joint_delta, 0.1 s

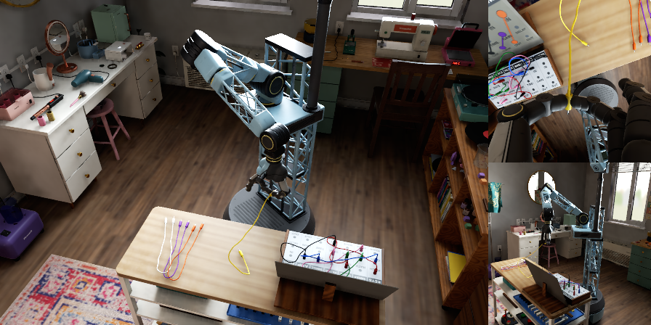R joints -4 54 71 111 121 -63 -3, 430 487 329, 0 0 -100, 23 -97 0, 3, tips 0 -15 158, 30 95 176, 0 11 160, -30 95 176. Torso joints 612. Base. Camera 1189 1318 1410, -46 -62 -63, -80 60 0

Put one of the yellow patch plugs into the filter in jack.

R502499501501501501501497t500516490i500500500m500473479r500500500 B500500500
